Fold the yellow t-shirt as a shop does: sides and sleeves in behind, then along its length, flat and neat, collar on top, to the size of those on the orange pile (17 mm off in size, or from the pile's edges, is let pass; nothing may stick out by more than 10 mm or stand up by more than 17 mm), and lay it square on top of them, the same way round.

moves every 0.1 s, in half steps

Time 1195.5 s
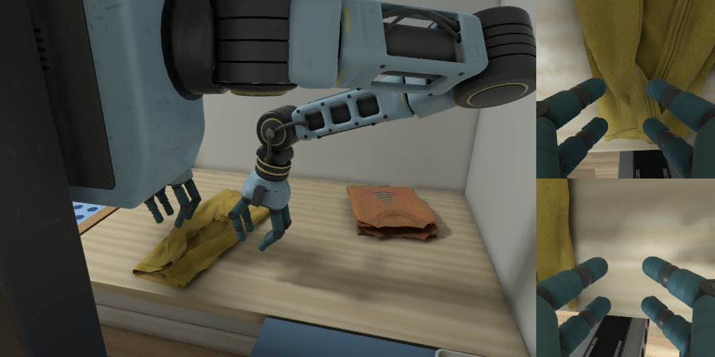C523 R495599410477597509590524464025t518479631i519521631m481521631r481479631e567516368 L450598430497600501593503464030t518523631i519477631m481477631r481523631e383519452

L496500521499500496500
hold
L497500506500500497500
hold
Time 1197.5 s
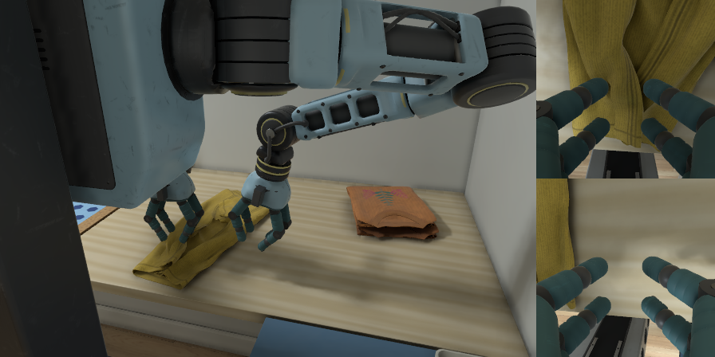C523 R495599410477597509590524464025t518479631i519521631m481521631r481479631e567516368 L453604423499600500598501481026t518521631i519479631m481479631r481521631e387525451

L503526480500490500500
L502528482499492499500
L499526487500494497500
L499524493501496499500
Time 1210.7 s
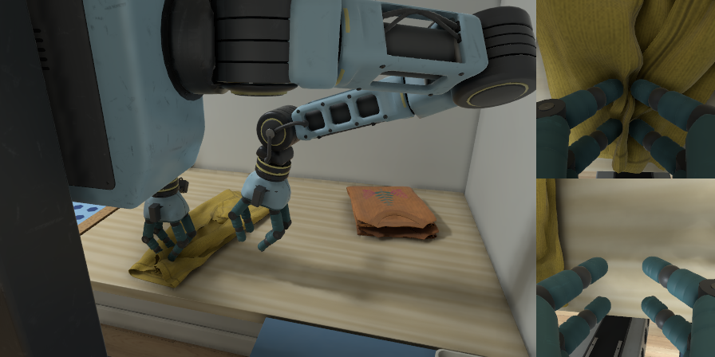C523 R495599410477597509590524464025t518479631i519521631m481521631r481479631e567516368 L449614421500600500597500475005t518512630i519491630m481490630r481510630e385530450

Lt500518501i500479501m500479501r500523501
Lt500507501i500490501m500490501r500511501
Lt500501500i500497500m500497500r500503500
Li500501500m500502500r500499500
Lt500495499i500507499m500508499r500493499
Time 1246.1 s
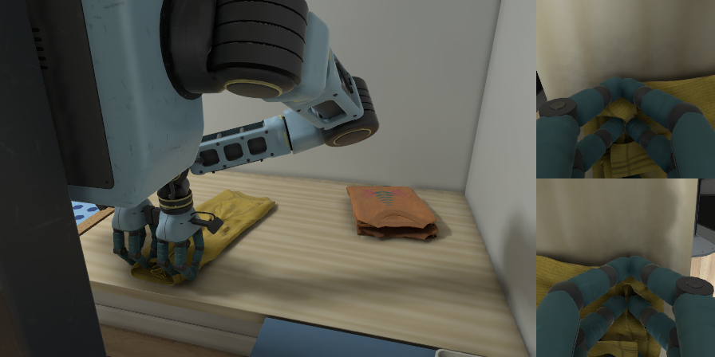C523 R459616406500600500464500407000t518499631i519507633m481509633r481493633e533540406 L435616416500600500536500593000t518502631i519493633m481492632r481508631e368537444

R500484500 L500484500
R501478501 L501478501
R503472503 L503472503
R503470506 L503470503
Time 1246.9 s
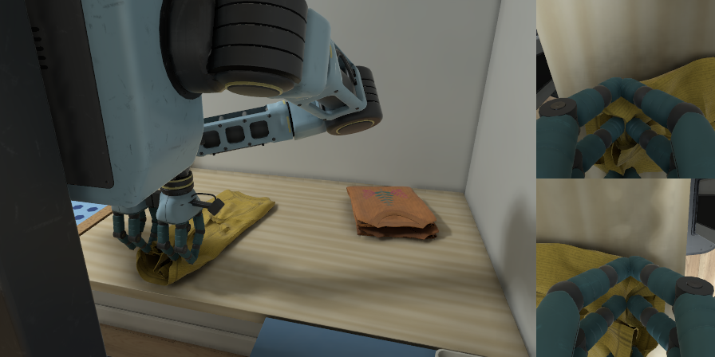C523 R460607408500600500464500407000t518499631i519507633m481509633r481493633e535535407 L436607418500600500536500593000t518502631i519493633m481492632r481508631e368533446

L501490501
hold
hold
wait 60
R500502497 L500502497
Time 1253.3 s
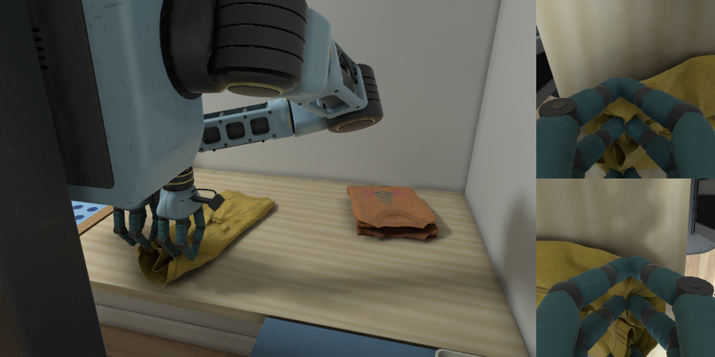C523 R460606409500600500464500407000t518499631i519507633m481509633r481493633e535535407 L436606419500600500536500593000t518502631i519493633m481492632r481508631e368532446

R499506496 L499506496
R499512493 L497512494
R497516491 L499516493
R497520491 L497520491
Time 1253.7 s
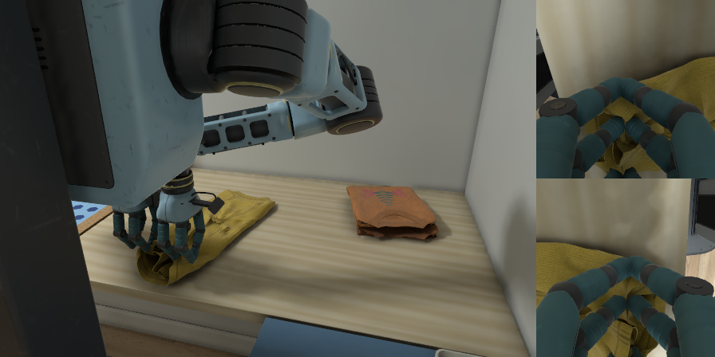C523 R460607408500600500464500407000t518499631i519507633m481509633r481493633e534536407 L436608418500600500536500593000t518502631i519493633m481492632r481508631e368533446

R497522491 L497522491
R499524493 L497524491
R499526493 L499524493
R499524493 L499524493
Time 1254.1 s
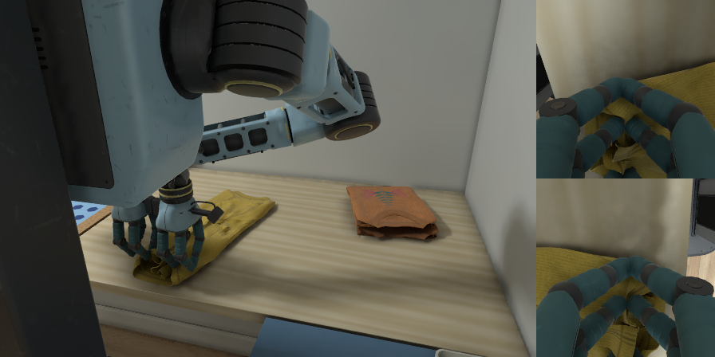C523 R460612407500600500464500407000t518499631i519507633m481509633r481493633e533538406 L435612417500600500536500593000t518502631i519493633m481492632r481508631e368535445

R499520493 L497522494
R500516494 L499516496
R499512496t501529479i500457463m500455462r500543462 L499512496t500471478i500545461r500458465
R499508496t501519486i500467475m500465474r500533474 Lt500481486i500534474m500532476r500468477
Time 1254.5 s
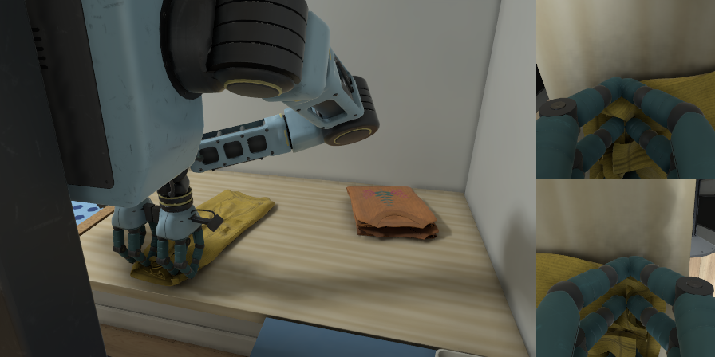C523 R459615407500600500464500407000t518499631i519507633m481509633r481493633e533540406 L435615416500600500536500593000t518502631i519493633m481492632r481508631e368537445

Rt500498496i500491492m500490492r500508492 L499504496t500502496i500509491m500509492r500492493
R497500494t500483500i500511498m500510498r500488498 L499500493503500500500t500517500i500489498m500489499r500511500
R497498491504500499500t500483501i500514500m500514499r500486499 L497500491504500499500t500517500i500485499m500486499r500515500
R497498491m500515500r500484500 L497498491506500497500t500513501i500486501m500485500r500516501
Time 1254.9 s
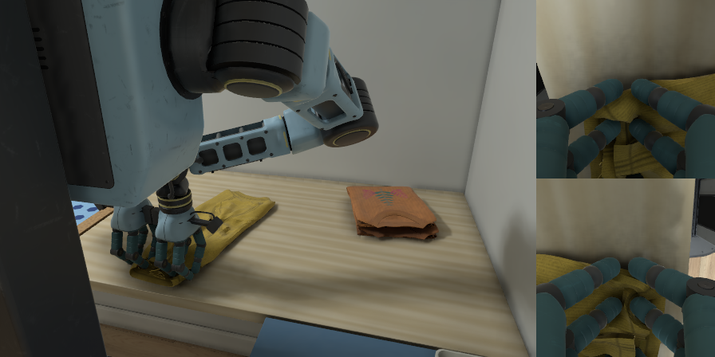C523 R459615406500600501464501407012t518485631i519513630m481514631r481486630e532540406 L435615416500600501536499593012t518515631i519487630m481486631r481514630e368537444

R497500491506500497500i500508501m500508501r500492501 L497500491506500497500i500492501m500492501r500508501
R497500491506500497500m500502500r500498500 L497500491m500498500r500502500
R497500491507500499500 L499500490504500499500
R497500491m500499500r500501500 L499498493507500499500m500501500
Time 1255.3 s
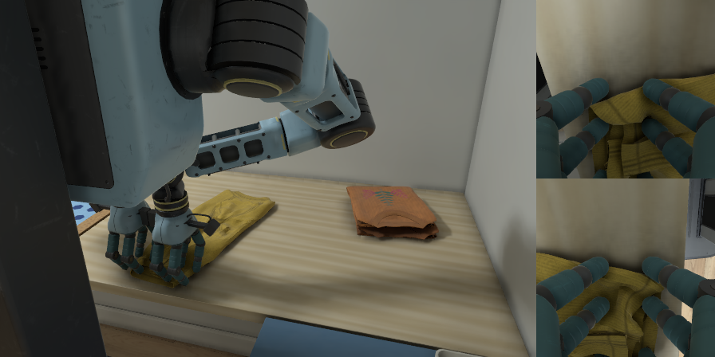C523 R459615405502600504464504407025t519479631i519521631m481522631r481478631e531541406 L434616415502600504536496593025t518521631i519479631m481478631r481522631e368538444

R499500493504500499500 L499498493
R499500493504500499500 L497498494504500499500
L499500496
L500502497
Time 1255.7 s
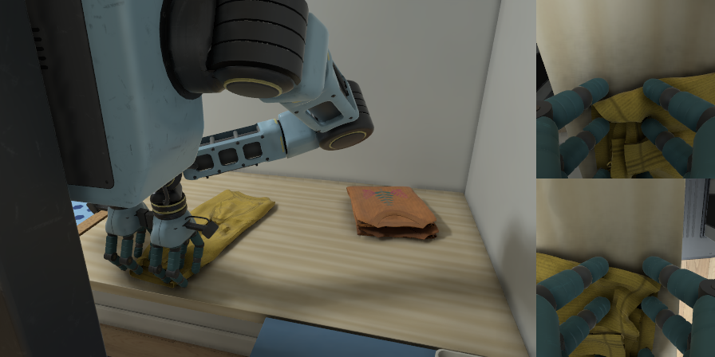C523 R458615404502600507464507407025t519479631i519521631m481521631r481479631e531541406 L434615414502600506536493593025t518521631i519479631m481479631r481521631e368538444

L500502497
hold
hold
R501496501t500499500i500501500m500501500r500499500 L500494500t500501500i500499500m500499500r500501500
R503492503 L500490503
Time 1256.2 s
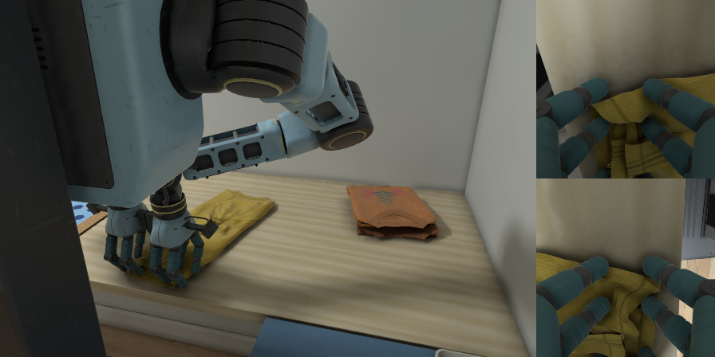C523 R458615404502600507464507407026t519479631i519521631m481521631r481479631e531541406 L434616414502600506536493593026t518521631i519479631m481479631r481522631e368539444

R504488501t500499500 L499488504
R503490500 L497490503
R501498499 L497498500
R500506497 L496506499
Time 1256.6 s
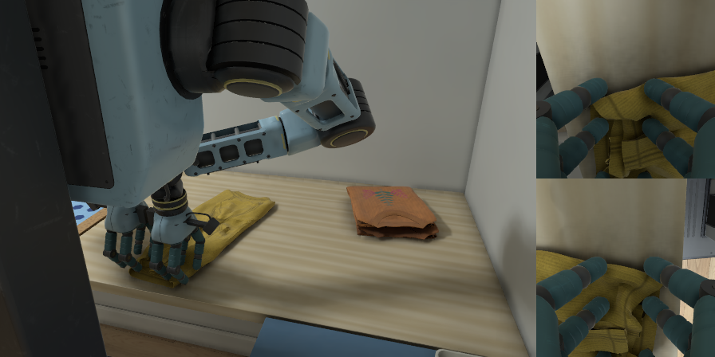C523 R459614405502600507464507407027t519478631i519522631m481522631r481478631e531541406 L434614415502600506536493593027t518522631i519478631m481478631r481522631e367538444

R500512497 L499512499
R501514499e497500503 L499512499
R501512499 L500510500
R501508499 L499508499
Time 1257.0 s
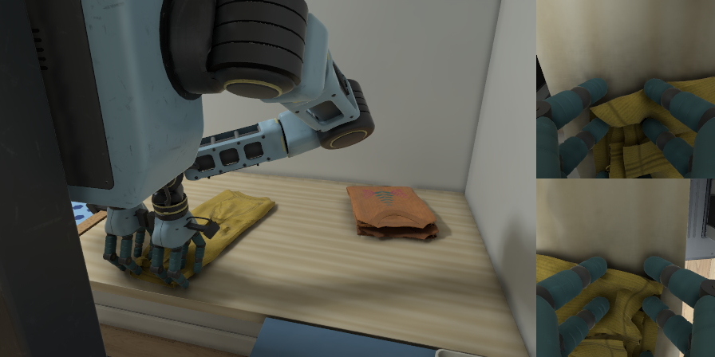C523 R459616405502600507464507407027t519478631i519522631m481522631r481478631e531541406 L433616415502600506536493593027t518522631i519478631m481478631r481522631e367538444

hold
Rt500506500i500495500m500496500r500504500 Lt500496500i500505500m500505500r500496500
R501502501 L501502501
Rt500506500i500495500m500496500r500504500 L501502504t500496500i500505500r500496500
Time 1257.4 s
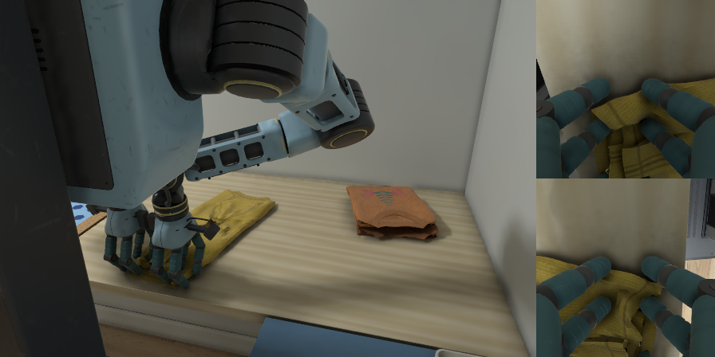C523 R459616404502600507464507407020t519483631i519519631m481520631r481480631e531541406 L433616415503600506536493593021t518519631i519481631m481481631r481520631e367539443

R503502506t500506500i500495500m500496500r500505500 L503502506t500496500i500505500m500504500r500496500
R503502506t500506500i500495500m500496501 L503502506t500496500i500505500m500504500r500496500
R503502506t500506500i500495500r500505500 L503502506t500496500i500505500m500504500r500496500e507494504
R503502506t500506500i500495500m500496501r500505500 L503502506t500496500i500505500m500504500r500496500
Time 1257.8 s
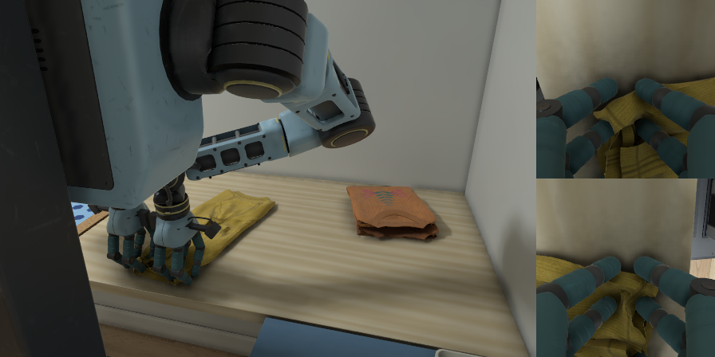C523 R459616406502600507464507407008t519490631i519513631m481515631r481485631e531541406 L434616416503600506536493593011t518514631i519487631m481485631r481516631e367538444

R503502506t500506500i500495500m500495500r500505500 L503500506t500496501i500505500m500504501r500496501
R504502507t500506500i500495500m500495500r500505500 Lt500496501i500505500m500504501
R504500504t500506500i500495500m500495500r500505500 L503500503t500495500i500505500m500504501r500496501
R503500503t500505500i500495500m500496500r500505500 L501502501t500494499i500505500m500505500r500495500
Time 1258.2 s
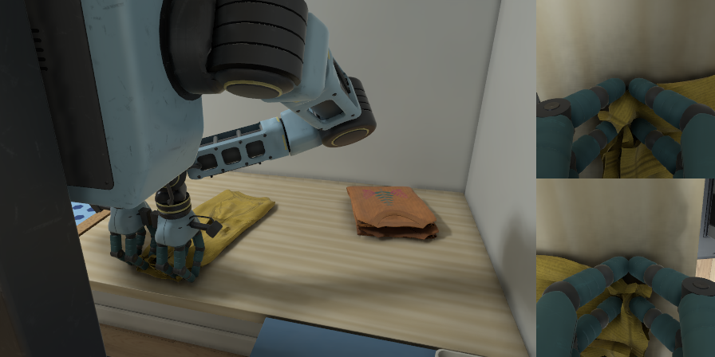C523 R460616407502600507464507407000t519496632i519509632m481510631r481490631e532540406 L434616417503600506536493593000t518509632i519493631m481489632r481512631e368537444

R501500501t500504499i500494499m500495500r500505500 L501502501t500494500i500505500m500506500r500495500
R501500501i500492499m500495500r500506500 Lt500494500i500506500m500507499r500494500
Rm500494500r500506500 L500502500t500494499m500503499
Ri500491498m500493499r500508499 L500502500t500491496i500513494m500514494r500488495
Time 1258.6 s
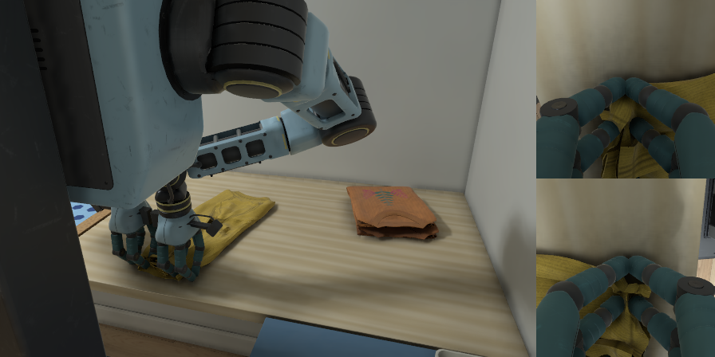C523 R460616407502600507464507407000t518496633i519508633m481509633r481492633e532540407 L435616417503600506536493593000t518506633i519493633m481490633r481510632e368537444

Rt500509496i500487494m500488495r500512495 Lt500480488i500531480m500531482r500471483
Rt500521488i500470482m500471483r500529482 Lt500471479i500542464m500543467r500459468
Rt500530479i500458466m500459467r500541466 Lt500469477i500544460m500544463r500457464
Rt500532476i500456461m500456462r500544461 Lt500470478
hold
Rt500530477m500456462r500543461 Lt500471479
hold
hold
hold
Rt500530478
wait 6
R501498499 L499498499
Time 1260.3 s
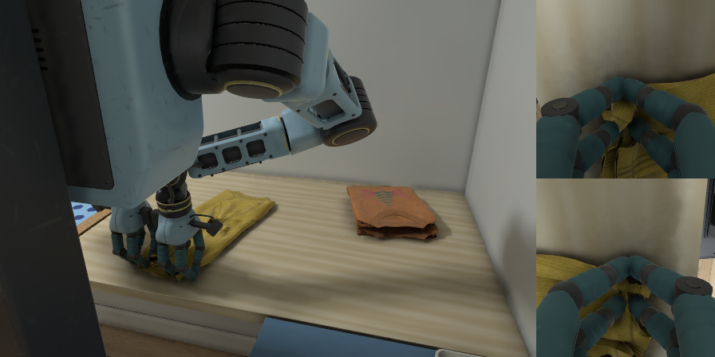C523 R460616407502600507464507407000t518498631i519507633m481509633r481493633e532540406 L435616417503600506536493593000t518503631i519494633m481492632r481509632e368537444

R501494499 L499494499
R501488499497500500500 L500488500499500501500
R500482500 L500482500497500503500
R501476501496500501500 L501476501496500501500
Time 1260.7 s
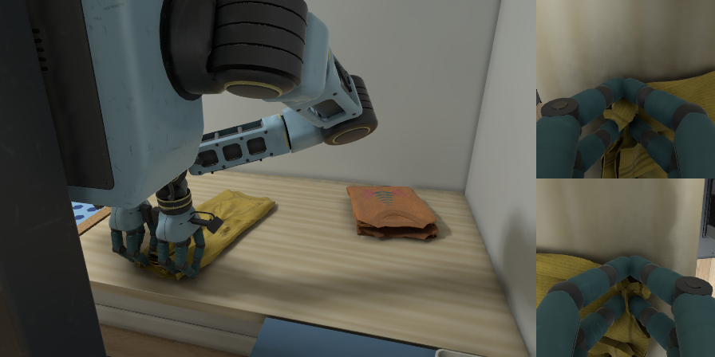C523 R460614407502600506464506407000t518498631i519507633m481509633r481494633e532539407 L434614417502600506536494593000t518503631i519494633m481492632r481509632e367536445

R503474503496500501500 L503474503494500503500
R503470503494500503500 L504470504494500503500
R503468506494500503500 L504468504494500503500
R503468509493500501500 L504466507496500501500
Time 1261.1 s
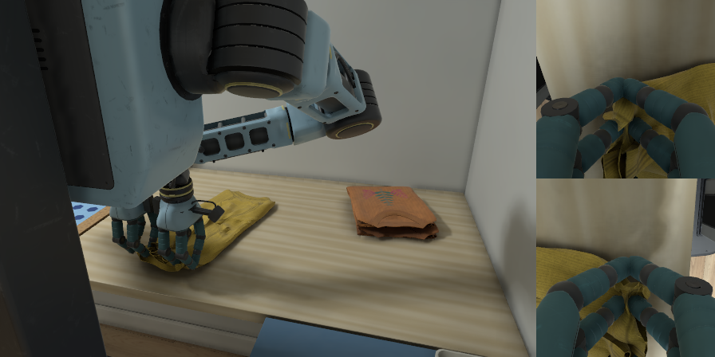C523 R460610408501600503464503407000t518498631i519507633m481509633r481494633e534537407 L435609418501600502536498593000t518503631i519494633m481492632r481509632e367534446

R503470509 L504470507496500501500
R503480506496500501500 L503480506
hold
hold
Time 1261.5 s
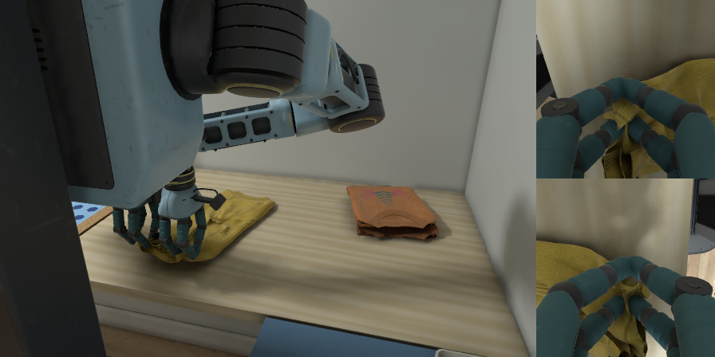C523 R461606409500600500464500407000t518498631i519507633m481509633r481494633e536535407 L435606419500600500536500593000t518503631i519494633m481492632r481508632e367532446

hold
hold
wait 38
R501492501 L501492501
R504484504 L503486506
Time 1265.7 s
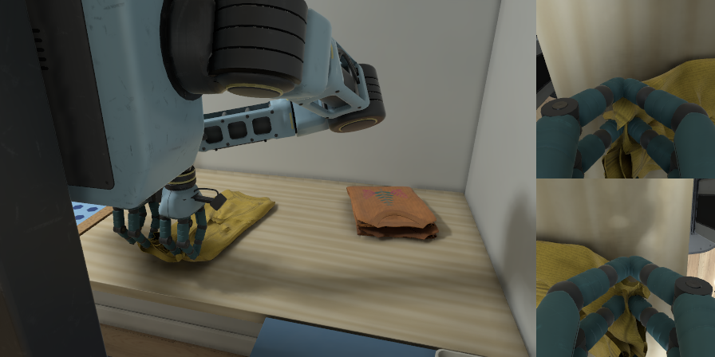C523 R461605410500600500464500407000t518498631i519507633m481509633r481494633e536535407 L435605419500600500536500593000t518503631i519494633m481492632r481508632e367532446

R506476509 L504478510
R506472511 L507474513
R507468516 L510470516
R508464520 L511466520
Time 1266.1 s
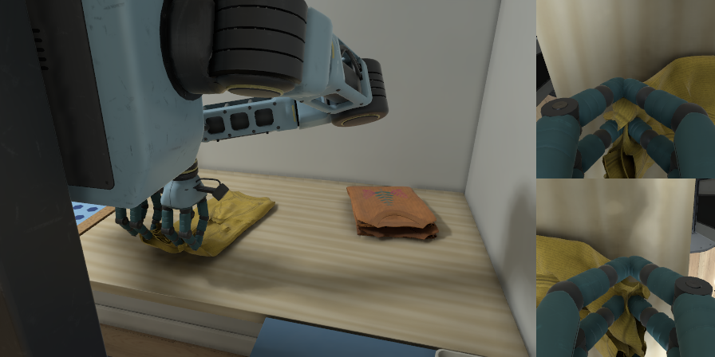C523 R462602411500600500464500407000t518498631i519507633m481509633r481494633e537532407 L436602421500600500536500593000t518503631i519494633m481492632r481508632e367530447

R511462526501502499500 L511462526
R514460528 L512460530
R515460533 L515460536e506472509
R515462536 L518462536e508474509
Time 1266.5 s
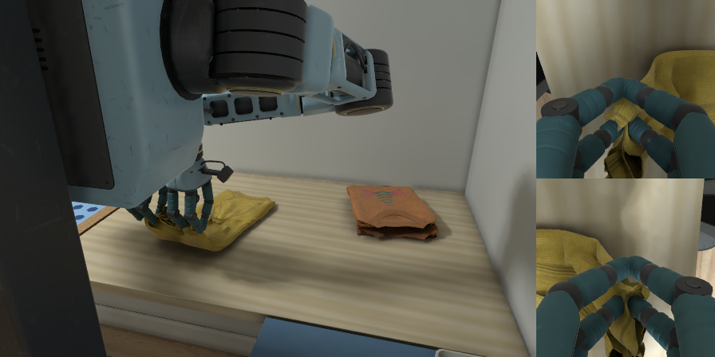C523 R464595416500600500463500407000t518498631i519507633m481509633r481494633e539528407 L438596426500600500536500593000t518503631i519494633m481492632r481508632e367526448

R515466536 L517466537500502500500e508472509
R517472534 L517470534e507478507
R514476531500502500500 L514476531e504488504
R512480527 L512480527e507488504
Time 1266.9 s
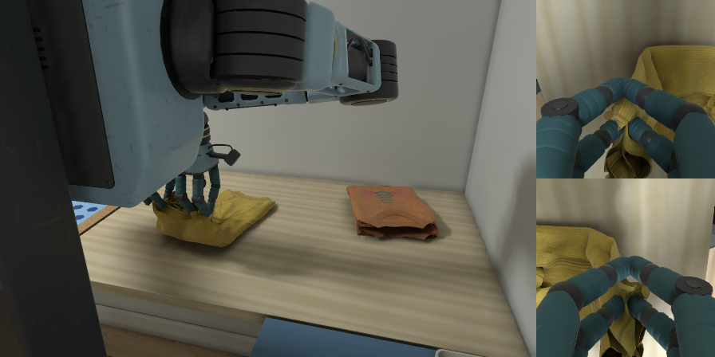C523 R467589423500600500463500407000t518498631i519507633m481509633r481494633e541525407 L442589433500600500537500593000t518503631i519494633m481492632r481508632e368522449

R508484523 L510484524e506492503
R507488518 L507488518
R506494511 L504492510
L501496504
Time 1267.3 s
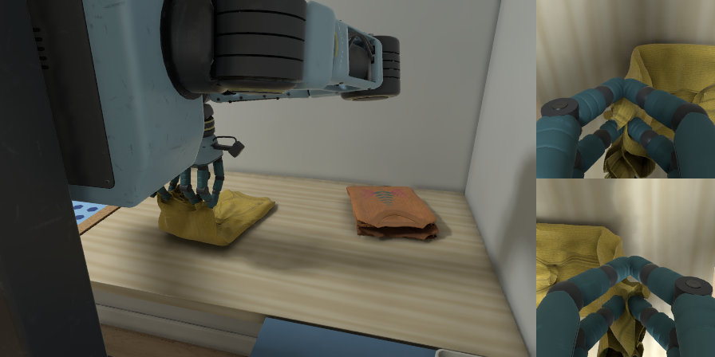C523 R468587427500600500462500407000t518498631i519507633m481509633r481494633e542523407 L443587437500600500537500593000t518503631i519494633m481492632r481508632e369521450

hold
hold
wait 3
B502500499
R500498497 B510502495
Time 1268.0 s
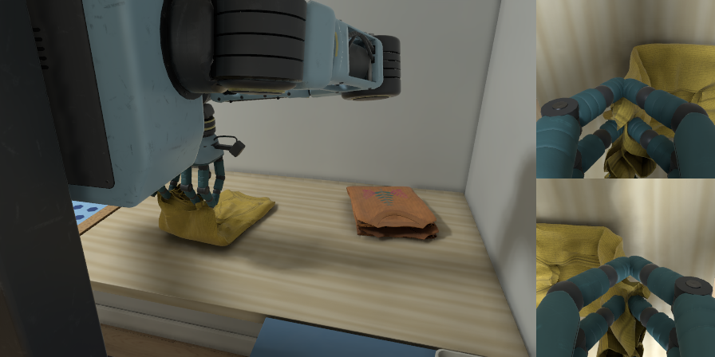C523 R469587427500600500462500407000t518498631i519507633m481509633r481494633e542523407 L443587437500600500537500593000t518503631i519494633m481492632r481508632e369521450

B523503488
B536505482
B544506479
B545506478
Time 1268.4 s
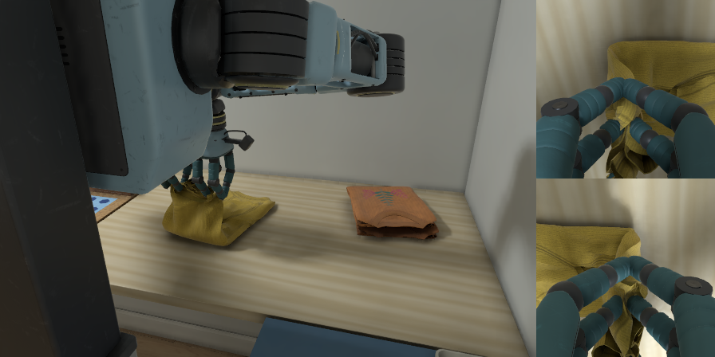C523 R474587438500600500458500409000t518498631i519507633m481509633r481494633e546523415 L449587450500600500541500591000t518503631i519494633m481492632r481508632e375521466

B541505480
B531504484
B517503491
hold
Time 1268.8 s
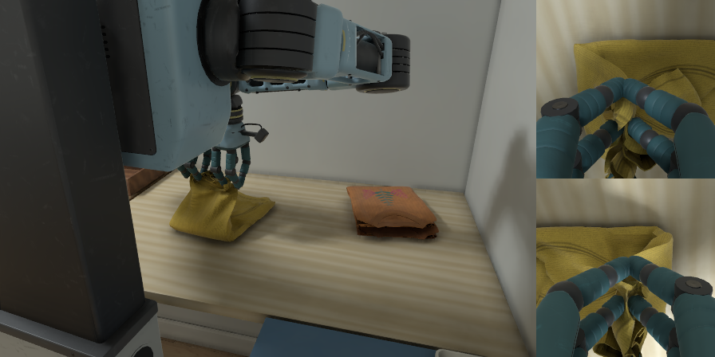C523 R480587451500600500454500411000t518498631i519507633m481509633r481494633e551523423 L456587464500600500546500589000t518503631i519494633m481492632r481508632e382521482

hold
hold
hold
hold
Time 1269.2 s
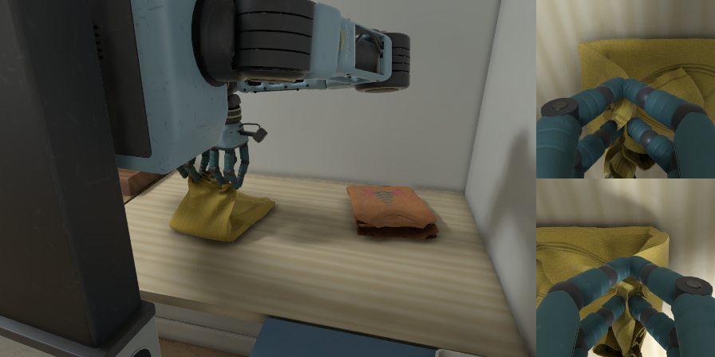C523 R479586449500600501454501411000t518498631i519507633m481509633r481494633e550523423 L455587462500600500546500589000t518503631i519494633m481492632r481508632e382521482

hold
hold
hold
hold
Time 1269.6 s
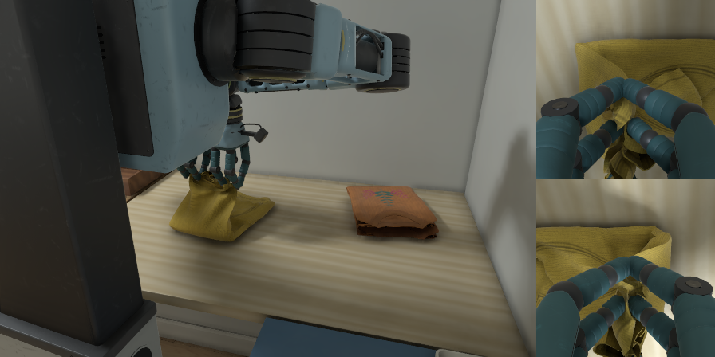C523 R480587450500600500454500411000t518498631i519507633m481509633r481494633e551523423 L455587463500600500546500589000t518503631i519494633m481492632r481508632e382521482

hold
hold
hold
hold
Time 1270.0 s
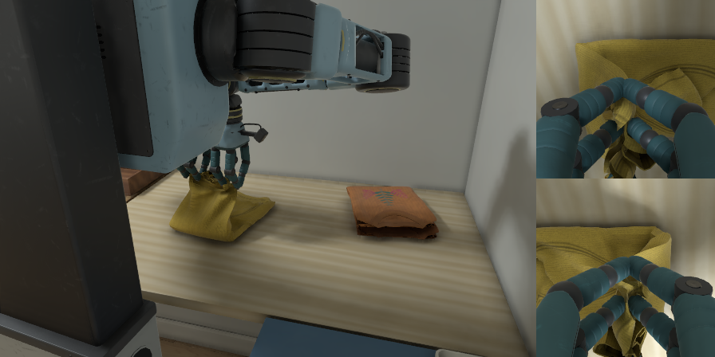C523 R480587450500600500454500411000t518498631i519507633m481509633r481494633e551523423 L455587463500600500546500589000t518503631i519494633m481492632r481508632e382521482

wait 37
R501498504 L503498503500502500500
R504498510500502500500 L506496511
R507498516499502501500 L508494517500502500500
R508496520 L508494520499502501500
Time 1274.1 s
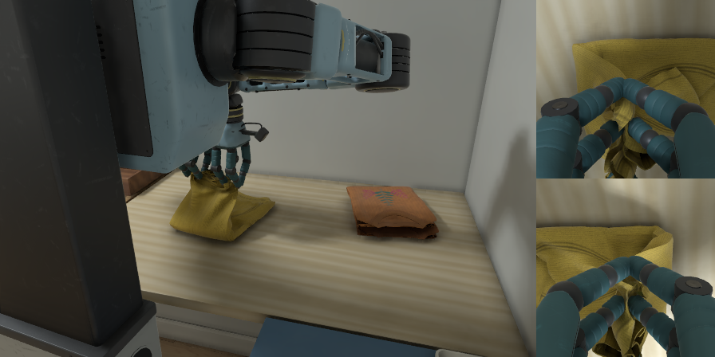C523 R480587452500600500453500411000t518498631i519507633m481509633r481494633e551523423 L456587465500600500546500589000t518503631i519494633m481493632r481509632e383521482

R510496521499502501500 L510496521
R511496523499502501500 L511496523499502501500
R512498524497502500500 L512498524497502500500
R512498527496502501500 L514498528497502500500
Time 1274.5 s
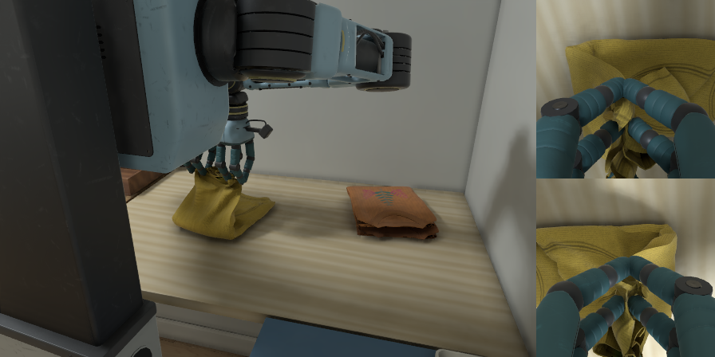C523 R482586456499600498453498412000t518498631i519507633m481509633r481494633e551523423 L458586469499600499547502588000t518503631i519494633m481493632r481509632e384520482

R512502530 L515500533496502501500
R515506533497502503500 L517504534497502503500
R517514534497502503500 L518512536496502504500
R519520534494504503500 L519522537496504501500
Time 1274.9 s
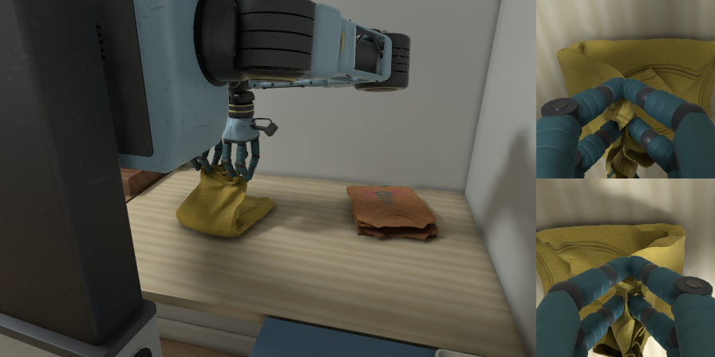C523 R485587461498600496452495413000t518498631i519507633m481509633r481494633e550523423 L461587475497600496548505587000t518503631i519494633m481493632r481509632e387520483

R518528533494504503500 L519530537496504501500
R518534533 L518534536496504501500
R515536530497502503500 L515536533497502503500
R514536528 L514536528
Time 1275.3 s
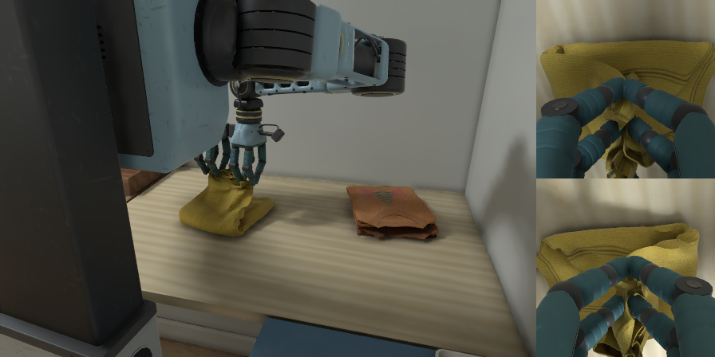C523 R488593467496600492450491414000t518498631i519507633m481509633r481494633e549525424 L464593481496600492550509586000t518503631i519494633m481493632r481509632e392523482

R512536524499500501500 L512536524499500501500
R511538520499500501500 L511536520
R508536517 L508536517
R508534514 L506534514500500500500
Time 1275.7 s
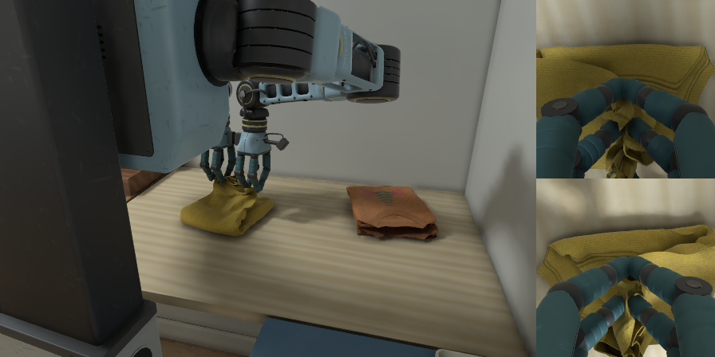C523 R490599472495599491450489414000t518498631i519507633m481509633r481494633e547528425 L466599485495599491550510586000t518503631i519494633m481493632r481509632e395526482

R506530511 L506532511
R506528509 L506526509
R503524506 L504522507501500499500
R503522503501500499500 L501520504
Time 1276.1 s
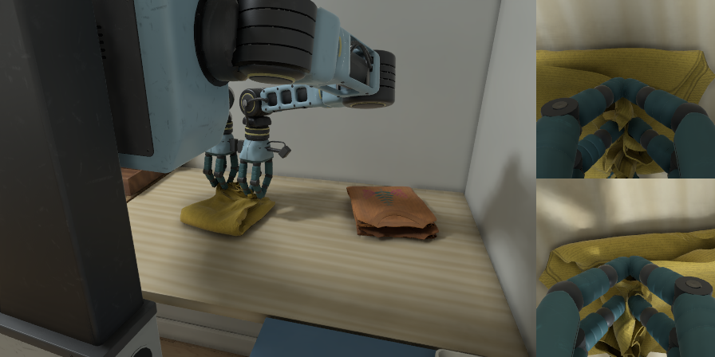C523 R491605474495599491450489414000t518498631i519507633m481509633r481494633e545530425 L468604487495599491550510586000t518503631i519494633m481493632r481509632e398528481

R500518503504500499500 L500520503503500497500
R501516501 L500516503
R501510501 L501510501
hold
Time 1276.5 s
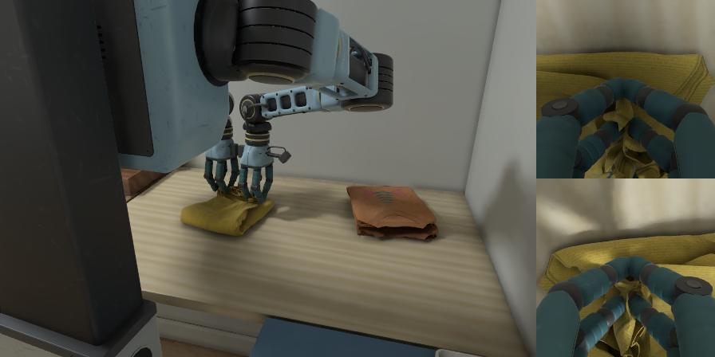C523 R491608474495600492450491414000t518498631i519507633m481509633r481494633e545531425 L468608488496600492550509586000t518503631i519494633m481493632r481509632e398530481

hold
hold
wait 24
R501500501 L500500500
R501502504 L501502504503500500500
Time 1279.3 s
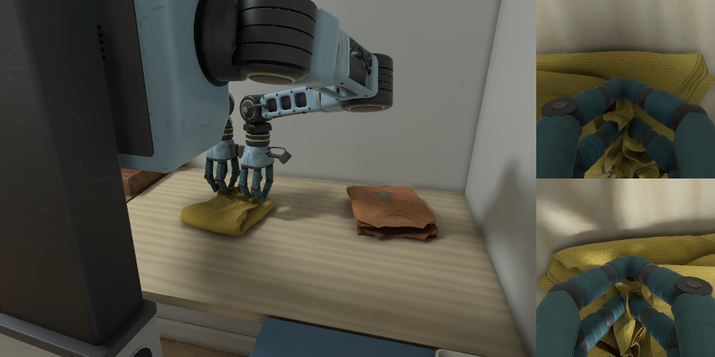C523 R491608474495600493450491414000t518498631i519507633m481509633r481494633e545532425 L468608488496600492550509586000t518503631i519494633m481493632r481509632e398530481

R503502506501500499500 L503502506
R503502506503500497500t500529478i500456462m500457463r500542463 L503502506504500499500i500543461m500543464r500458465
R504502504t500519486i500466474m500466475r500533475 L503502506t500481487i500533474m500533476r500467477
R503502503t500499496i500491492m500490492r500508492 L501502504t500500497i500508492m500509493r500490493
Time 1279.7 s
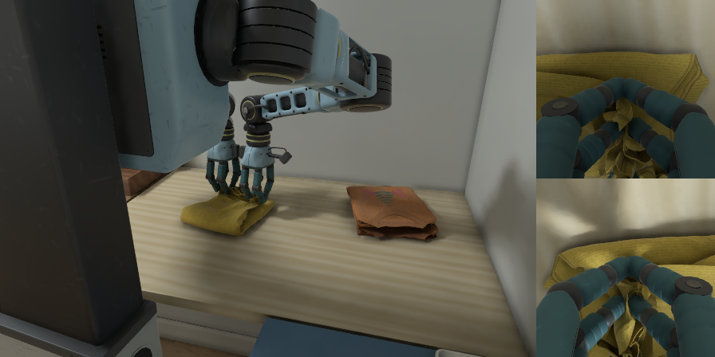C523 R492608476496600493450493414000t518498631i519507633m481509633r481493633e544532425 L469608489496600494550507586000t518503631i519494633m481493632r481509632e399530481

R503502506504500499500t500484500i500511498m500509498r500489498 L501502504503498497500t500515500i500488498m500490499r500509499
R504502507504498499500t500484501i500514500m500512499r500486499 L503502506t500515501i500485500m500487500r500512500
R504502510506498497500i500513501m500514500r500485500 L503502506506498497500i500487501m500486500r500513500
R506500509506496497500m500507501r500492501 L504502507506498497500m500492500r500507500
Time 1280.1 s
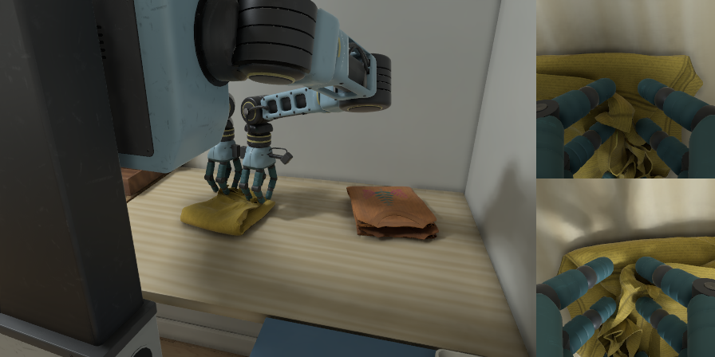C523 R493609477497600495451494413016t518483631i519515631m481516631r481484631e544532426 L469609491497600495550506587016t518517631i519485631m481484631r481517631e399530480

R506500509506498497500t500498500r500498500 L503500506506496497500m500498500r500502500
R506500509506498497500 L504500507506496497500
R504502510506498497500m500499500r500501500 L503502506506496497500r500499500
R504502510506496497500 L504502507506498497500
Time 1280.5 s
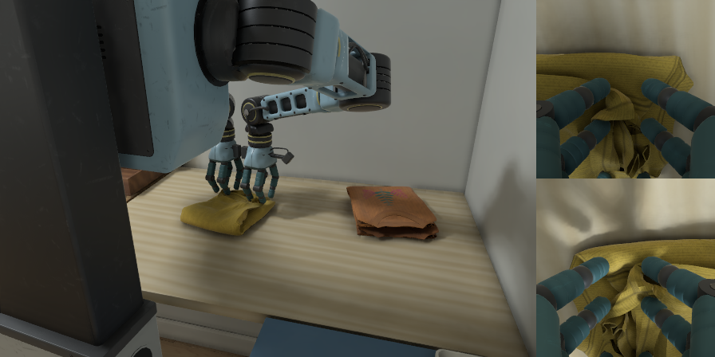C523 R494609479499600499452498412024t518480631i519520631m481521631r481479631e544531426 L470609492499600499548501588023t518520631i519480631m481479631r481521631e399530481

R504502510506496497500 L503502506506498497500
R504502510506496497500 L503502509506498497500
R506502509506498497500 L503502506506498497500
R504502507506498497500 L503502506506496497500
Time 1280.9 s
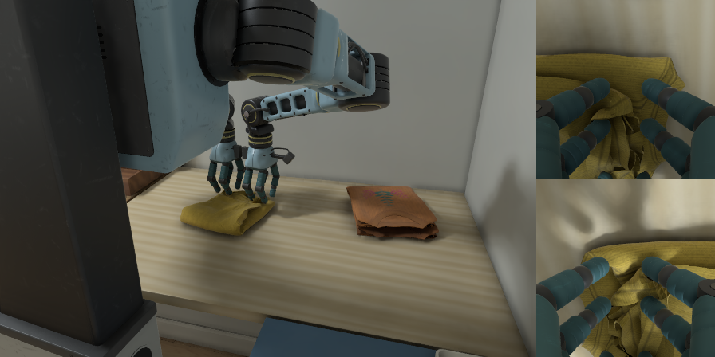C523 R495610481500600501454501411024t518480631i519520631m481520631r481480631e543531426 L471610494501600502547498588023t518520631i519480631m481480631r481520631e399530480

R504500504
hold
L500498500
hold
hold
